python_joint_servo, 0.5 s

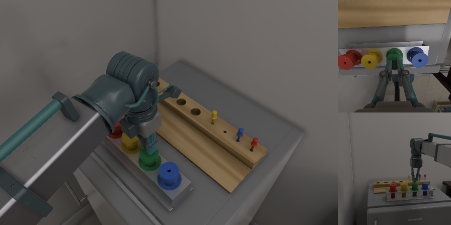R joints -11 97 111 115 -1 -93 11, 735 130 132, 7 0 -100, 0 -100 0, 12. Torso joints 637. Camera 516 -172 652, 47 49 -74, 71 -70 -1
arm.servo_j([-0.191, 1.691, 0.111, 0.115, -0.012, -1.620, 0.190])
arm.gripper.move(0.012)
torso.move(0.637)

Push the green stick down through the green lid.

arm.servo_j([-0.191, 1.672, 0.111, 0.114, -0.012, -1.601, 0.190])
arm.gripper.move(0.027)
